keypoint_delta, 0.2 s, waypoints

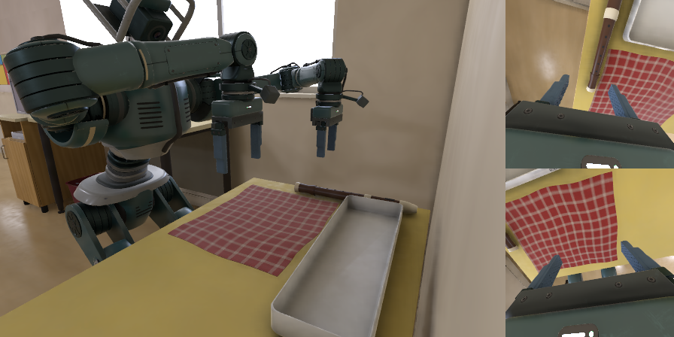R -29 167 599, 0 100 0, -54 0 -84, 110. L 201 206 821, 0 100 0, -54 0 -84, 74. Base. Camera 340, -1 30 95, 100 2 0

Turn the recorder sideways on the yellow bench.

R500500500 L529520467506500506495500489 B500500500
